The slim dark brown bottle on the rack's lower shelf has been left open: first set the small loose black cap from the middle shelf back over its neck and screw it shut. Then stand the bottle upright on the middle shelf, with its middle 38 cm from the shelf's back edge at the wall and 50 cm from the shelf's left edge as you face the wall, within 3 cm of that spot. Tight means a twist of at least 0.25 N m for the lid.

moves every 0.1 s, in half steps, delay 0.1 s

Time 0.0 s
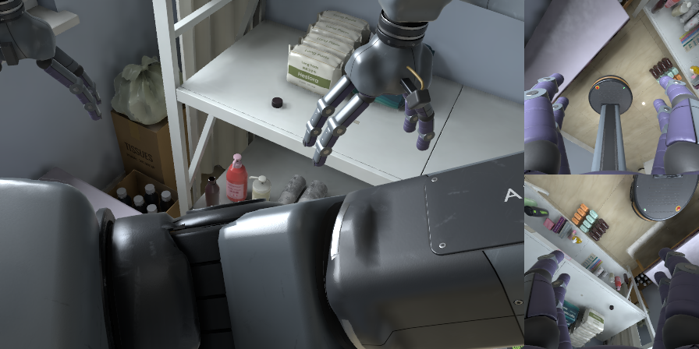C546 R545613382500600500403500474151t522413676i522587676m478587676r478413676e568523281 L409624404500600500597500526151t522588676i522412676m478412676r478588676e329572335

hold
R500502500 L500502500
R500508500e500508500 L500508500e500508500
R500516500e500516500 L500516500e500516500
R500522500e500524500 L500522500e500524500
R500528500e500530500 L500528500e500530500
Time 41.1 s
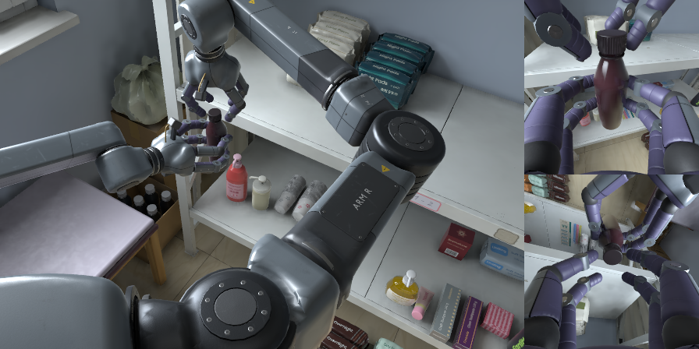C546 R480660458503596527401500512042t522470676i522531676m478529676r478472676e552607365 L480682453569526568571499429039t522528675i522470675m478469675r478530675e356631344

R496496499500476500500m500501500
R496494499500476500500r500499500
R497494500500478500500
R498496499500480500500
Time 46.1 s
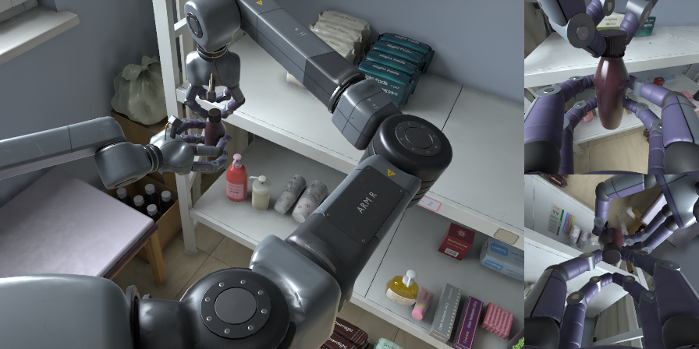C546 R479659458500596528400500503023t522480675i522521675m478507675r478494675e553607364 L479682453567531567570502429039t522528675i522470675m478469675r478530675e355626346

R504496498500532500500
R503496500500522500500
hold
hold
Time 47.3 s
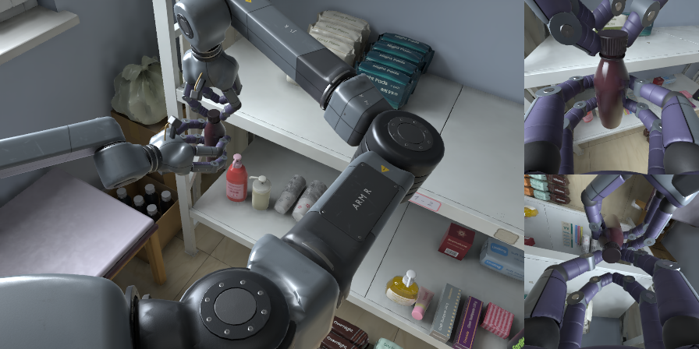C546 R480659457507596527403500524022t521480675i522521675m478507675r478494675e551607366 L479682452568531567570502429038t522528674i522471674m478469675r478530675e355626346

R503496502 Lt500486495i501521493m501525491r501476492
Ri499469486 Lt500495499i500507498m500509498r500492498
Ri499469486 Lt500501500i500499500m500499500r500501500
Ri499469486 Lt500502500i500498500m500498500r500502500
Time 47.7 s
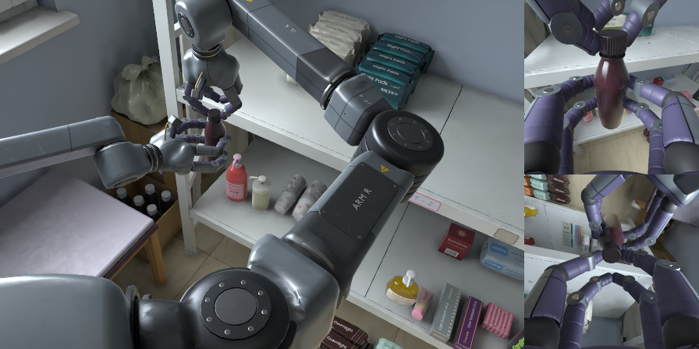C546 R480659458507596527403500524022t521480675i522521675m478507675r478494675e551607366 L479682453567531567570502429041t522530675i522469675m478467676r478532675e356625346

Ri498469486 Lt500503500i500498500m500498500r500502500
R501498498500502500500i498469486 Lt500503500i500497500m500497500r500503500
Rt500517493i498476490m500478488r500523488 Lt500513501i500488501m500488500r500512501
Rt500510496i498485495m500486493r500514493 Lt500513501i500488501r500513501
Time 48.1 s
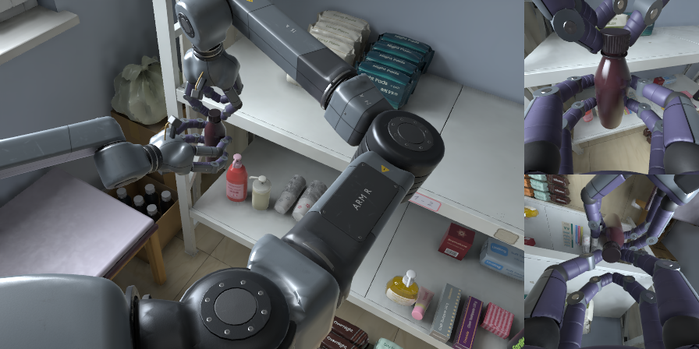C546 R480659458507596527403500525022t522480675i522521675m478507675r478494675e551607366 L478682453567531567571502429060t522540676i522461676m478459676r478540676e355626346

Rt500510497i498486496m500487494r500513494 Lm500492500r500508501
Ri498486496 Lt500503500i500496500
R500494500i498486495 L500498497
R500476500i498485495 L490494487
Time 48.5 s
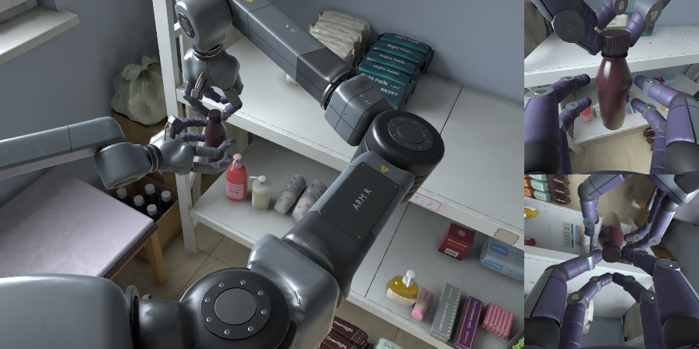C546 R480659458507596527403500525023t522479676i522522676m478508675r478494675e551607366 L478682453567531567571502429071t522545676i522455676m478454676r478546676e355627346

R507456500i498485495 L476488475
R532442501t500511496i498483494m500485493r500515493 L463482463
R558434503i498483494 L456478455
R575434506t500514494i498480492m500482491r500519491 L457478453
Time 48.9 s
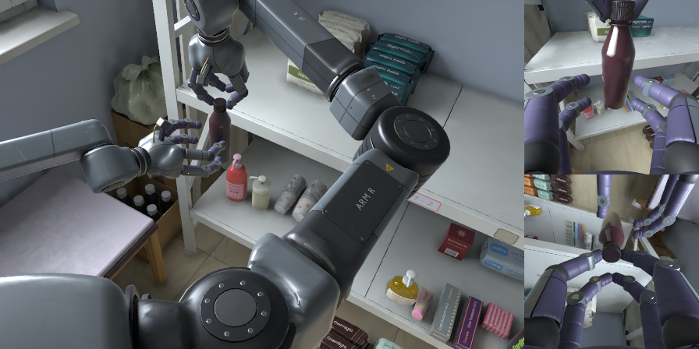C546 R487647458507596527403500525023t522479676i522522676m478508675r478494675e553604364 L471679445567531568571502429071t522545676i522455676m478454676r478545676e344629340

R583438509t500516493i498477490m500479489r500522488e525478476 L462480457
R588446513t500518492i498474489m500476487r500525487e526478475 L469486467
R594454515t500520491i498471487m500473485r500527484 L477488478
R597468517t500522490i498468485m500470482r500530482 L490494487
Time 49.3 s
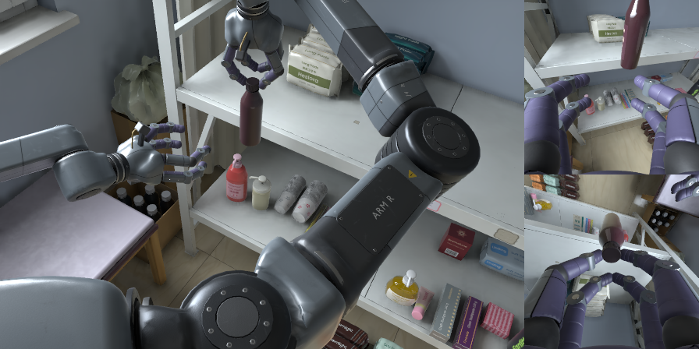C546 R506635461506596527403500525022t522480675i522521675m478508675r478494675e559600358 L464676438567531568571502429071t522545676i522455676m478454676r478545676e335630334

R601482522i498468485
R603496526i498468485
R601500528i498468485m500470483
R598502525i498468485
